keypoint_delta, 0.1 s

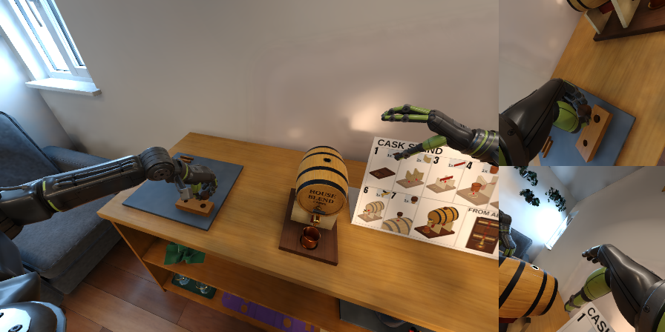R 379 258 443, -67 57 48, -46 -82 34, 96, tips 15 -13 123, 21 106 124, 4 107 125, -13 106 121, -27 102 104. L -148 478 445, -9 99 13, -76 2 -65, 21, tips 15 -28 124, 22 -63 125, 4 -65 126, -12 -58 122, -28 -61 109. Base. Head 18 39. Camera 576, 0 63 78, 100 0 0

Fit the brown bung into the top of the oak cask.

R500500500t500500500i500500500m500500500r500500500l499502498 L536472501515501518493500497t501484496i499510497m500507497r500499500l500500500 B500500500
